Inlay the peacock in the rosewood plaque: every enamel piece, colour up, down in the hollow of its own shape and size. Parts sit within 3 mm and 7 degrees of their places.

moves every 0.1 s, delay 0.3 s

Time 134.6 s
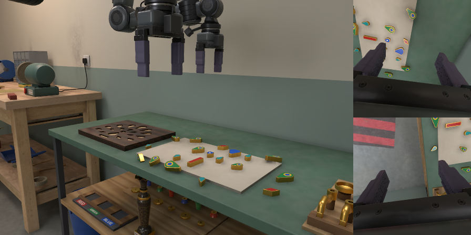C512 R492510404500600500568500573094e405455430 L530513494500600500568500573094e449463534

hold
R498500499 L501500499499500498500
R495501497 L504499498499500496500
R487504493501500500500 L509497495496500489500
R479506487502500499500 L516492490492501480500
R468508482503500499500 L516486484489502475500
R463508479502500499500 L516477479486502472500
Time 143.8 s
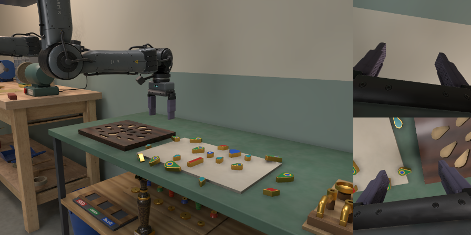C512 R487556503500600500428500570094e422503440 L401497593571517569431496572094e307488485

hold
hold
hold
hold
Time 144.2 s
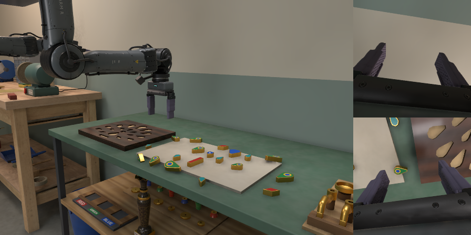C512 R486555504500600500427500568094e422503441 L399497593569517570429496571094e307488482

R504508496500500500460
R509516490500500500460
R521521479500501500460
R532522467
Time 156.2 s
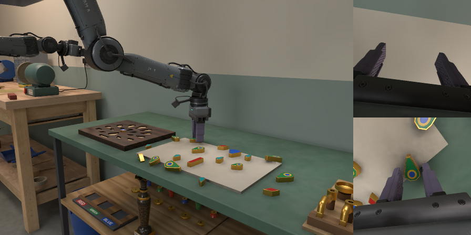C512 R522577500500600500478500598038e447498454 L399497593569517570429496571094e307488482

hold
hold
hold
hold
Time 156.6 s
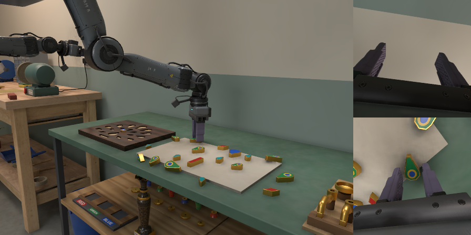C512 R522577500500600500478500598032e447498454 L399497593569517570429496571094e307488482

R500494500
R499488500
R496483501
R490481504500501500500
R476485509500504500500
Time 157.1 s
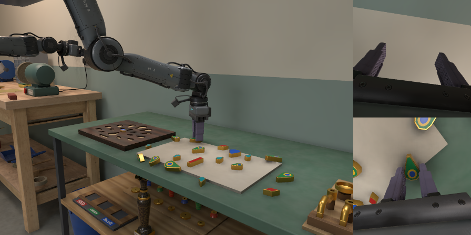C512 R522576500500600500478500598028e447498454 L399497593569517570429496571094e307488482

R463490513500506500500
R453495516500507501500
R450499518500508501500
R450501519500508500500
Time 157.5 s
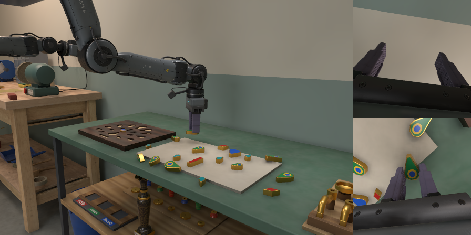C512 R517569502501600500481500598028e442500452 L399497593569517570429496571094e307488482

R449501519500508500500
R452502518500507500500
R457503516500506500500
R466504512500506501500
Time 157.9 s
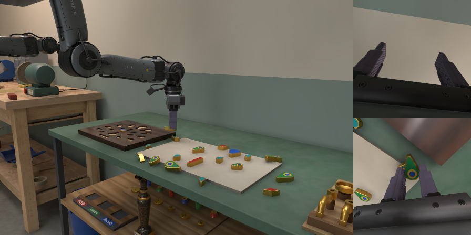C512 R495568510500600500493500600028e431502447 L399497593569517570429496571094e307488482

R476504509500504501500
R486503506500502500500
R493501502
R498500500
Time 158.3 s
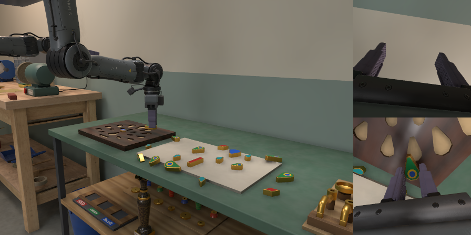C512 R476569517500600500503500600028e425503444 L399497593569517570429496571094e307488482

R500500500
hold
hold
R501503500
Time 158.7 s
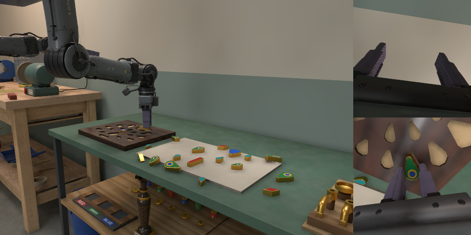C512 R472570519500600500505500600028e424503444 L399497593569517570429496571094e307488482

R501506500
R501507501500501500500
R500507501
R500507500
R500507500
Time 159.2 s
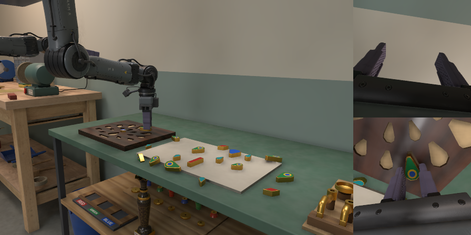C512 R472572519500600500505500600028e424503445 L399497593569517570429496571094e307488482

R500506500
R500504500
hold
hold
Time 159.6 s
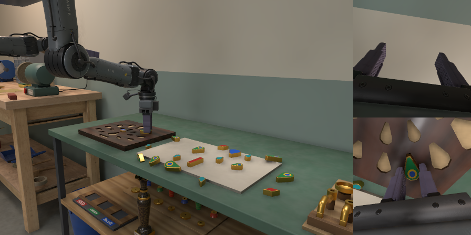C512 R472575519500600499506501600028e424503446 L399497593569517570429496571094e307488482

R500501500500500500511
hold
hold
hold
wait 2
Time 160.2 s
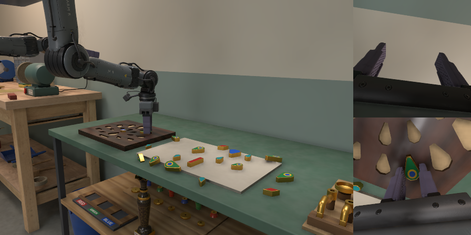C512 R472576519500600499506501600028e424503446 L399497593569517570429496571094e307488482

R500497500
R500492500
R502487498500499500500
R505485495500498500500
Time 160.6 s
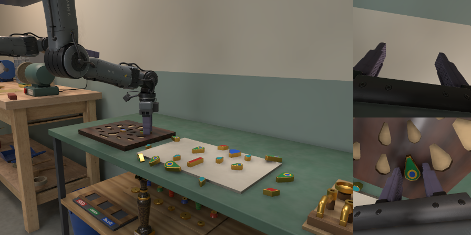C512 R472576519500600499506501600039e423503446 L399497593569517570429496571094e307488482

R514486487500495500500
R526489477500492500500
R535493468500489500500
R539497463500487500500
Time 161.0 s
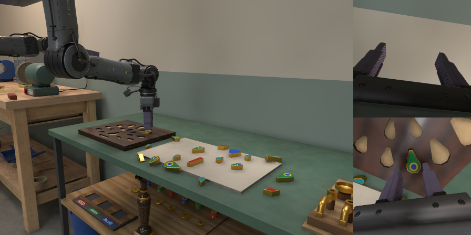C512 R474570517500600500503500600039e424503444 L399497593569517570429496571094e307488482

R541500462500487500500
R542500462500487500500
R542500461500486500500
R541502461500486500500
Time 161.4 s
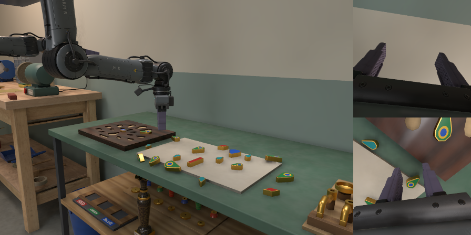C512 R489568502500600500486500599039e424503440 L399497593569517570429496571094e307488482

R540503463500487500500
R538504465500488500500
R532504471500490499500
R524505478500492499500
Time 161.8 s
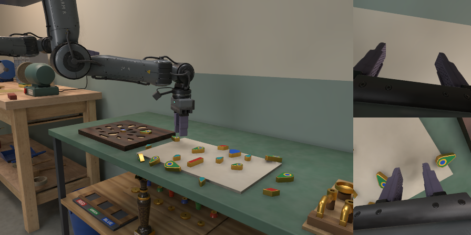C512 R507568485499600500465500594039e427503442 L399497593569517570429496571094e307488482

R516505485500494500500
R509503492
R503501497
R500501499
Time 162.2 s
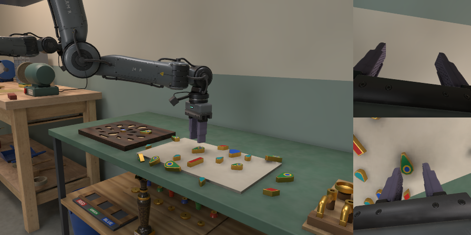C512 R520570472500600501452499588039e435502443 L399497593569517570429496571094e307488482

hold
hold
R500504500499500500500
R499509500
R499512500
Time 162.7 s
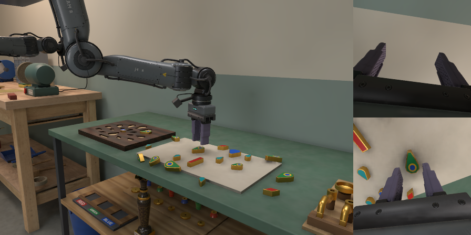C512 R522571471500600501451499587039e437502443 L399497593569517570429496571094e307488482

R500512500500499499500
R500509500
R500507500500500500500
hold
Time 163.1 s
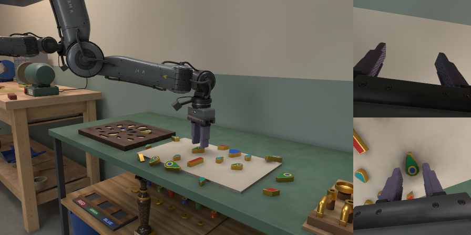C512 R521574471500600500451500587039e438502442 L399497593569517570429496571094e307488482

hold
hold
R499500500
R499500500500500500461
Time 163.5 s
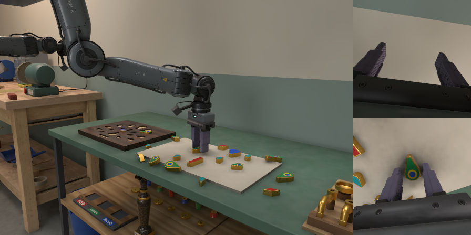C512 R522577471500600500450500587039e438502442 L399497593569517570429496571094e307488482

hold
hold
hold
hold
hold
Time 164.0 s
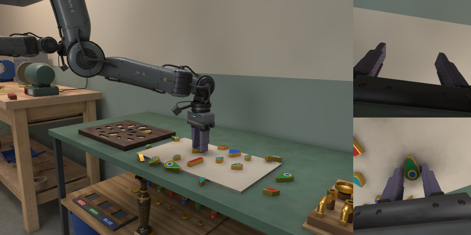C512 R521577471500600500450500587029e438502442 L399497593569517570429496571094e307488482

R500499500
R500494500
R500488501
R497483504500498500500
R491481509500496500500
R479484519500492500500
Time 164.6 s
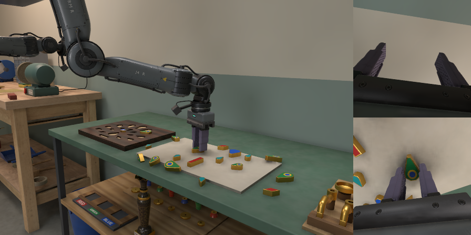C512 R521576471500600500450500587028e438502442 L399497593569517570429496571094e307488482

R467489530500487500500
R458495538500484501500
R455499541500483501500
R455500542500482500500
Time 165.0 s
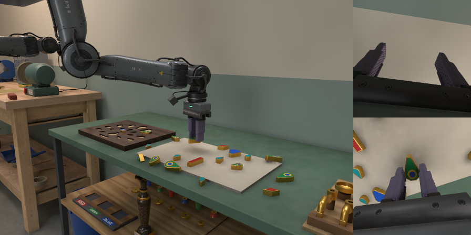C512 R517569476501600500444501583028e433502442 L399497593569517570429496571094e307488482

R455500542500482500500
R455500542501483501500
R455500542501483501500
R454500543500482500500
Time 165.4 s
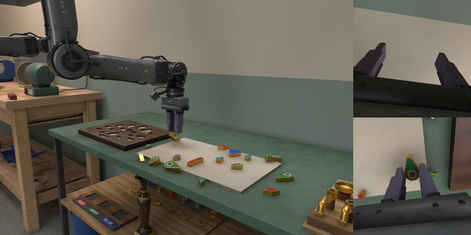C512 R497568494501600499424501565028e426503439 L399497593569517570429496571094e307488482

R455500542500482500500
R455499542500482501500
R455499542501482501500
R455500542501482500500
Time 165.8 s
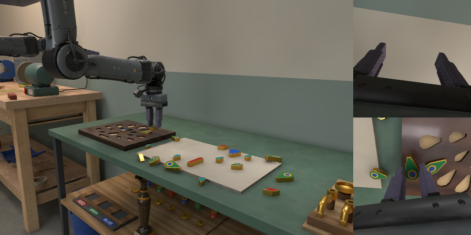C512 R474568516501600499408501539028e426503441 L399497593569517570429496571094e307488482

R455501541500483500500
R457502540500484501500
R461503537500485501500
R470503528500488500500
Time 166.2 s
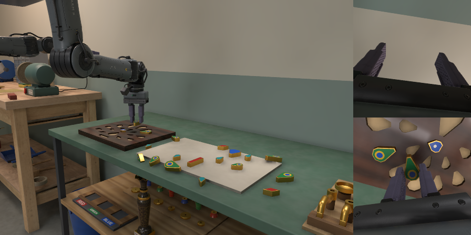C512 R457568532500600500401500516028e428503448 L399497593569517570429496571094e307488482

R479503519501491500500
R488502511501495500500
R494501505500498500500
hold
